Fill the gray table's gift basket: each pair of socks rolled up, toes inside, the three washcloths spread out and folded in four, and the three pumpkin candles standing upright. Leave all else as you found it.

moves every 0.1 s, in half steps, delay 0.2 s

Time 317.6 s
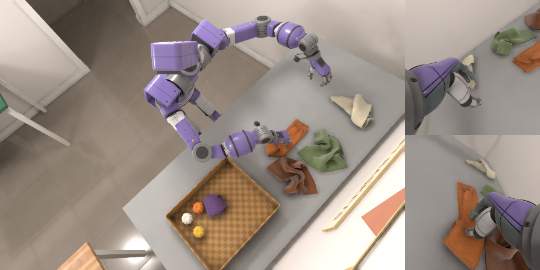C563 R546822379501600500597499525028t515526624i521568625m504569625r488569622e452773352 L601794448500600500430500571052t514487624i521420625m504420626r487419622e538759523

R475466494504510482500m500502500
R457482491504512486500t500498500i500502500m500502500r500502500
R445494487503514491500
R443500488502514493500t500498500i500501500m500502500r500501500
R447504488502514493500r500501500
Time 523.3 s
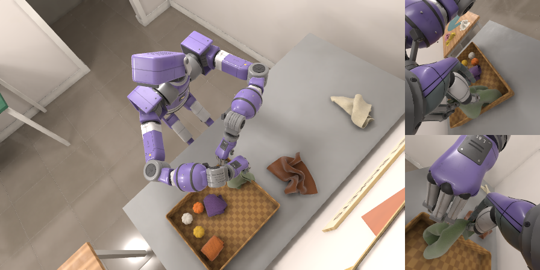C563 R494778331511599501573491568002t516536625i520554626m504552627r487547622e405753327 L481777347517598491573494568032t515476624i521430625m504430625r488429622e523744430

R509488508501502502500 L520484521493500511500
R507482508 L527480531492498513500
R507476508503502501500 L534478539489498516500
R507470508503504501500 L541476545487498519500
R508466510503504503500 L544476549486500522500
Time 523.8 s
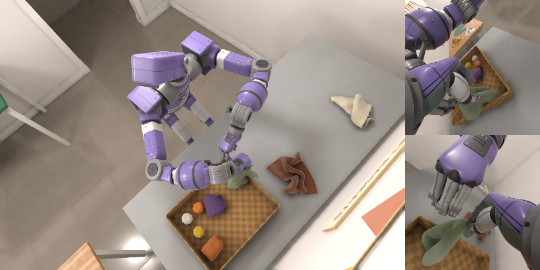C563 R496775333510599501574492567002t516536625i520554626m504552626r487547622e408752327 L485773351509599485573504568032t515476624i521430625m504430625r488429622e528746438

R506466511503504503500 L547476552486500522500
R505466509503504503500 L544476550486500522500e519522574
R502480506 L527486531492500513500
R501492502
L500502500
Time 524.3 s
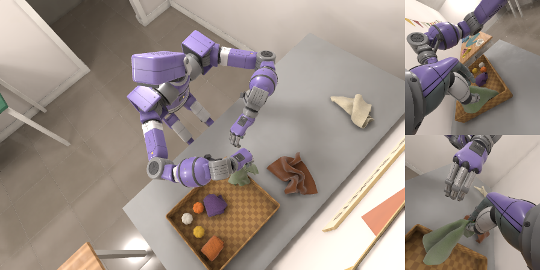C563 R498767336508600503576492564002t516536625i520554626m504552626r487547622e411748328 L495766364491596473570526567032t515476624i521430625m504430625r488429622e535753457

hold
hold
hold
hold
R503486501503504501500 L518490517495498510500
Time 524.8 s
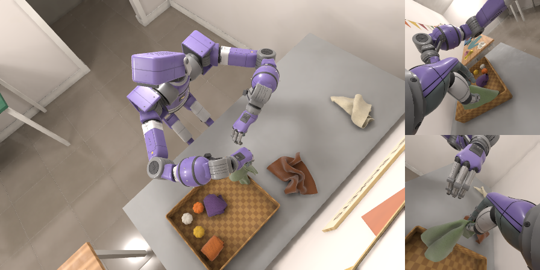C563 R498766336508600503576492564002t516536625i520554626m504552626r487547622e411747328 L497766365489595471569528567032t515476624i521430625m504430625r488429622e535754460

R504472505503506501500 L536480537492496520500
R506468511503504501500 L544482544491494524500
R506472511503504501500 L541488539494490525500
R505480509 L535498528498484526500
R505486509501502502500 L530502519503480527500
